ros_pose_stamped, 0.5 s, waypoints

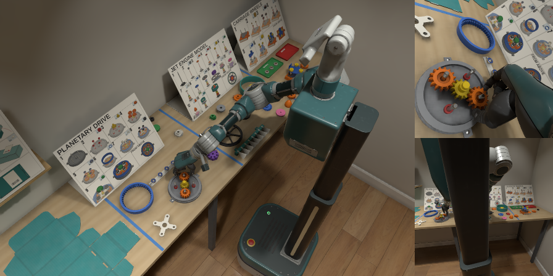R 451 257 42, -1 1 -100, 79 62 0, 23, tips 16 20 124, 15 73 125, 6 45 65, -10 43 58, -21 41 53. Base. Camera -81 886 1351, 34 -51 -79, -84 -55 0
pose: {position: {x: 0.4510, y: 0.2571, z: 0.0422}, orientation: {x: -0.438, y: -0.899, z: -0.004, w: 0.005}}
gripper: {position: 0.0232}
thumb: {thumb_x: 0.0157, thumb_y: 0.0204, thumb_z: 0.1240}
index: {index_x: 0.0150, index_y: 0.0728, index_z: 0.1249}
middle: {middle_x: 0.0064, middle_y: 0.0446, middle_z: 0.0649}
ring: {ring_x: -0.0100, ring_y: 0.0427, ring_z: 0.0576}
little: {little_x: -0.0215, little_y: 0.0411, little_z: 0.0526}
base: {forward: 0.0000, left: 0.0000, turn_left: 0.000}

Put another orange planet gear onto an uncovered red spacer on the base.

pose: {position: {x: 0.4506, y: 0.2572, z: 0.0359}, orientation: {x: -0.438, y: -0.899, z: -0.004, w: 0.005}}
gripper: {position: 0.0082}
thumb: {thumb_x: 0.0159, thumb_y: 0.0247, thumb_z: 0.1236}
index: {index_x: 0.0158, index_y: 0.0686, index_z: 0.1244}
middle: {middle_x: 0.0064, middle_y: 0.0446, middle_z: 0.0650}
ring: {ring_x: -0.0102, ring_y: 0.0431, ring_z: 0.0566}
little: {little_x: -0.0211, little_y: 0.0411, little_z: 0.0529}
